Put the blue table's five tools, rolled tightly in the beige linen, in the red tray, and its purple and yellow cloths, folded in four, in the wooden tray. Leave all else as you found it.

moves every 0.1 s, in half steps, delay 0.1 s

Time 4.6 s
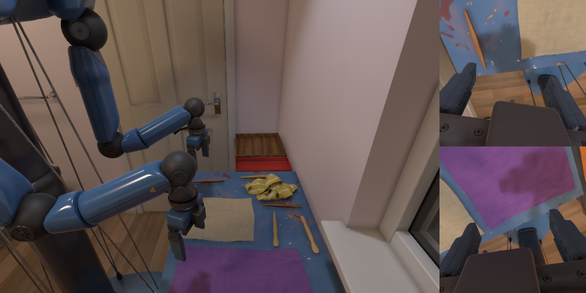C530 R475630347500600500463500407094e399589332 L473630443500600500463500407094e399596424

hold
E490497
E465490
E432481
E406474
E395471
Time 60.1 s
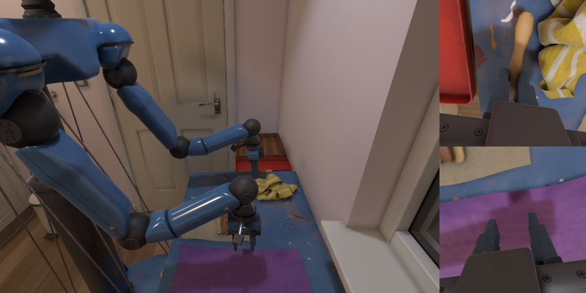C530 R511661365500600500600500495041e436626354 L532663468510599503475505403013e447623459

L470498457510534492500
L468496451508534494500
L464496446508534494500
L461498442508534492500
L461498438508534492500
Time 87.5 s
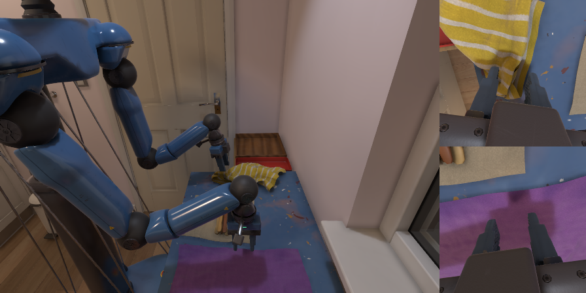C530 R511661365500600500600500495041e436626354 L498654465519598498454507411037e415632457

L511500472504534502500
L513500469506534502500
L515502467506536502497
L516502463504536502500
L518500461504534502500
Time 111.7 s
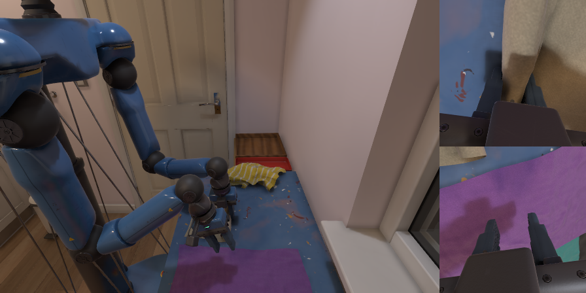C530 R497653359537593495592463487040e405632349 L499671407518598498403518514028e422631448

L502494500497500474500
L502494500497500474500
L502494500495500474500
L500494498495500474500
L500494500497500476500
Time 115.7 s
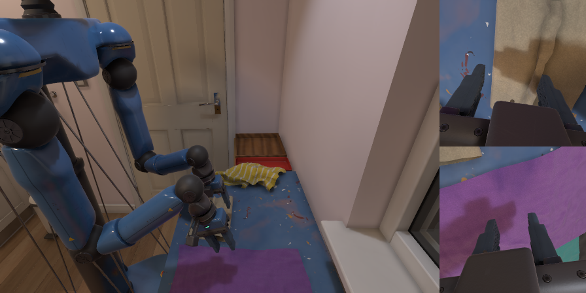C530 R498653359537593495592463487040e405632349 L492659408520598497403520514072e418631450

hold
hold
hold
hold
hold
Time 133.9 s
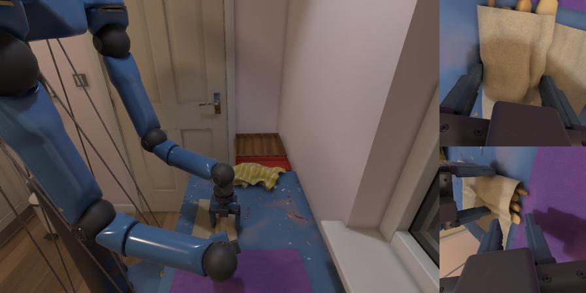C530 R496660366502567574525571434032e420604344 L497671396500600500401500510079e431601440

R500518500519520519500 L500502500500500500497
R502520500519520517497
R502520502521520517500 L500502500500500500497
R500518502519518517497 L500502500
R500510500511512512500 L502502500500500500497
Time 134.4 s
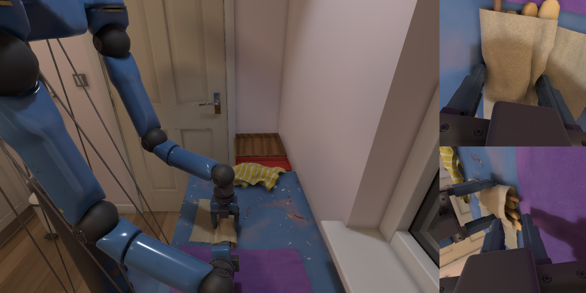C530 R497666366508551586497586449023e423603341 L497672395500600500401500510070e432601440

R500502500502504502497 L502502500
L502502500500500500497
R498500502500500500497 L502502500
L502500502500500500497
R500500500500500500497
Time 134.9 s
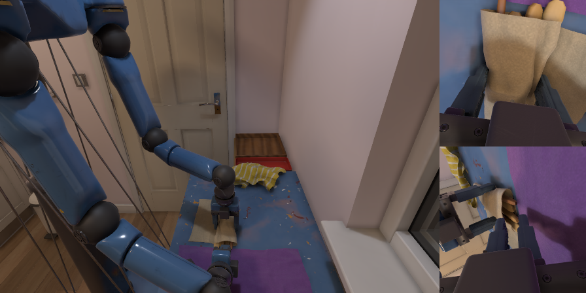C530 R497666366509550586495587450017e423604341 L498672395500600500401500510062e432601440

L500500500500500500497
R500498500500500500497
R500498500 L498500500500500500497
R500500500500500500497
L500500500500500500497
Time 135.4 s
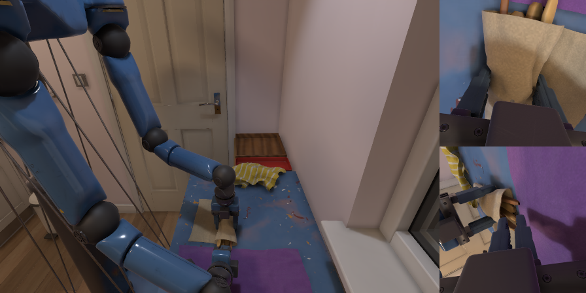C530 R497666366509550586495587450006e423603341 L498672396500600500401500510056e432601440

R500500500500500500497
L500500500500500500497
hold
L500500500500500500497
hold
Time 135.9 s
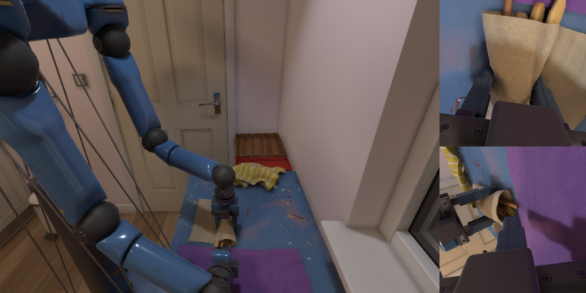C530 R497666366509550586495587450000e423603341 L498673396500600500401500510047e432601440

L500498500500500500497
hold
L498500500500500500497
hold
hold
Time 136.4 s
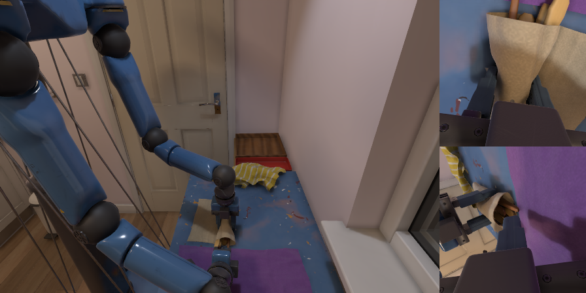C530 R497666366509550586495587450000e423603341 L498673396500600500401500510042e432601440

hold
R498498500500500500517 L500500500500500500513
R488492507508500500500
R478488511516500497533 L498498500500500500524
R477488513518500497500
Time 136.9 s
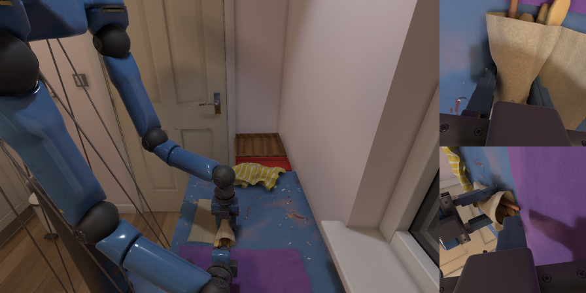C530 R495665367509546588495589454011e422604341 L498673396500600500401500510057e432601440

R479490515518500499532
R485492515518500499500 L500502500
R493494512516500497500
R496498510510500498500 L500504500
R498504510 L500506500
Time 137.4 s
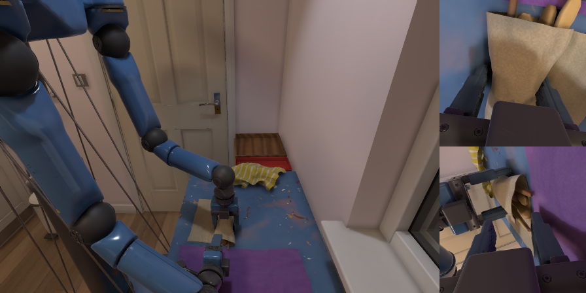C530 R491663371510532594497595469050e421604341 L497673396500600500401500510066e432601440

R501506512
R503508512
R503504512
R501500512
R501500514
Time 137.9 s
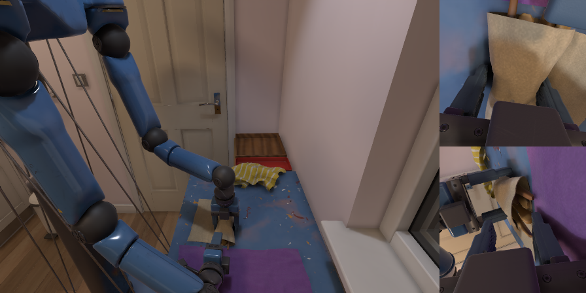C530 R491664374510531595497595469050e421604342 L497673395500600500401500510066e432601440

R501500514
R501500516
R503500516
R503500516
R503500516
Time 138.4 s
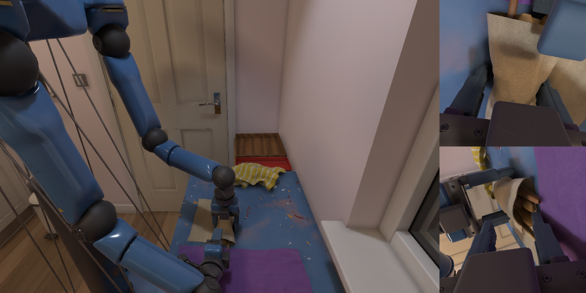C530 R491664378510531595497595469050e421604343 L497673395500600500401500510066e432601439

R501498518
R501498518
R501500518
R501500520
R503500520
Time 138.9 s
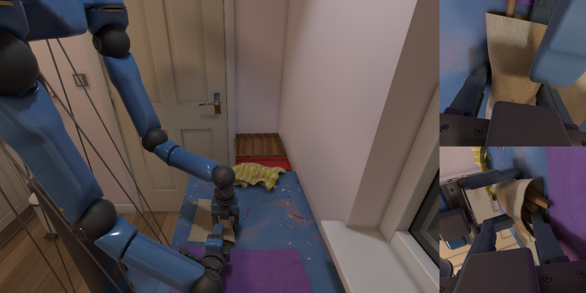C530 R492664383510531595497595469050e420604345 L497673395500600500401500510066e432601439

R503500520
R501500512
hold
hold
hold
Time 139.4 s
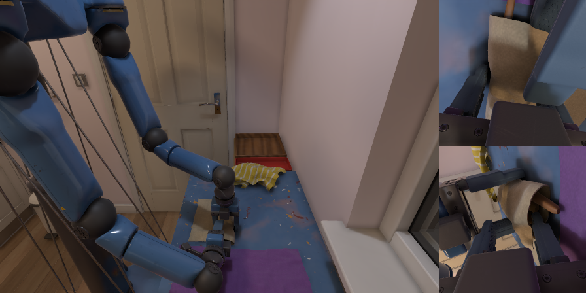C530 R492664387510531595497595469050e419605345 L497673395500600500401500510066e432601439

hold
R499500488
R497500476
R497498472
R497498472
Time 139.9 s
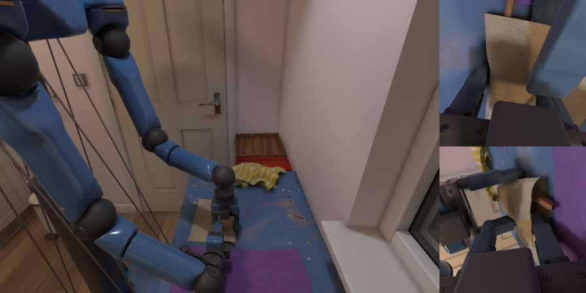C530 R492664383510531595497595469050e420604344 L497673395500600500401500510066e432601440

R499498474
R501500476
R505498474
R511498474
R515498475
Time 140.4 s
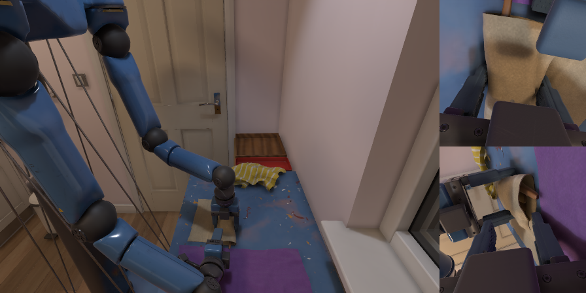C530 R492664376510531595497595469050e422604342 L497673395500600500401500510066e432601440

R519498481
R524500491
R524502497
R522502499
R518502499
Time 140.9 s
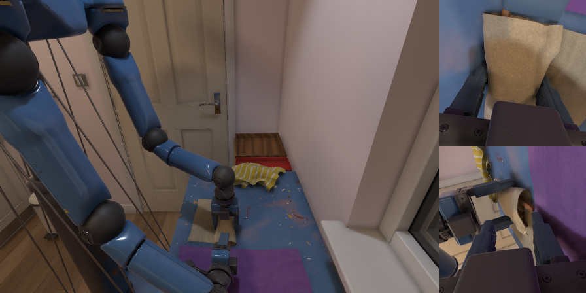C530 R498664372510531595497595469050e430601339 L497673395500600500401500510066e432601440

R510502502
R504500504
R502500508
R503500512
R503500516
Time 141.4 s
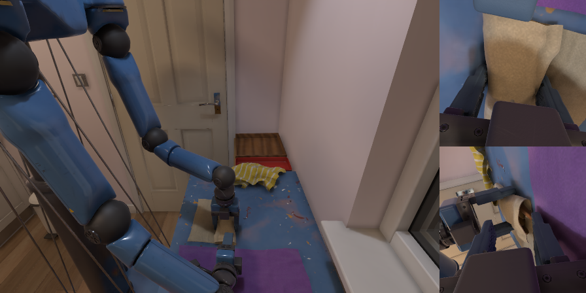C530 R500664374510531595497595469050e432601339 L497673395500600500401500510066e432601439

R503500518
R501498522
R501498526
R503500528
R501500530
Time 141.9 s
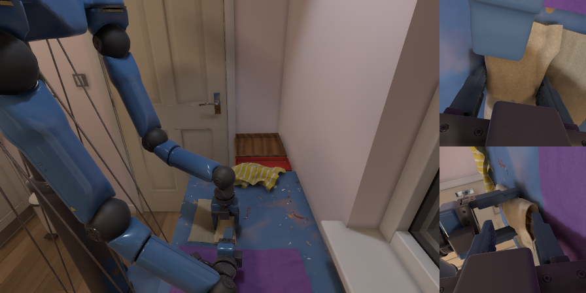C530 R501664380510531595497595469050e431601342 L497673395500600500401500510066e432601439

R501500532
R501500532
R501500520
hold
hold
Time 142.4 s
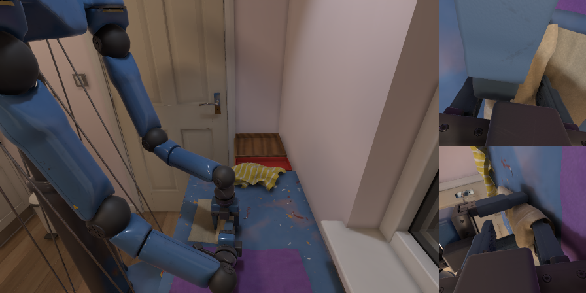C530 R501664387510531595497595469050e430602344 L497673396500600500401500510066e432601439

hold
R499500488
R499500476
R499498472
R499498472
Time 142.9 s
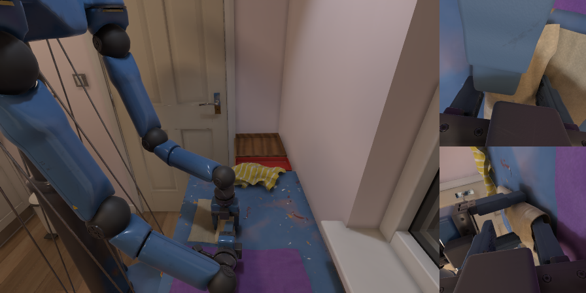C530 R501664383510531595497595469050e430602342 L497673395500600500401500510066e432601440

R499500474
R497500478
R497500482
R497500484
R493498484
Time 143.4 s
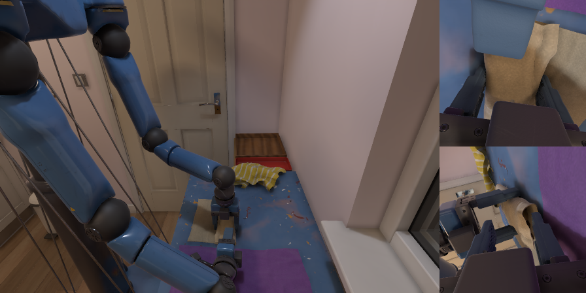C530 R500664377510531595497595469050e431601340 L497673395500600500401500510066e432601440

R487498487
R481498489
R479496489
R478496493
R476498497
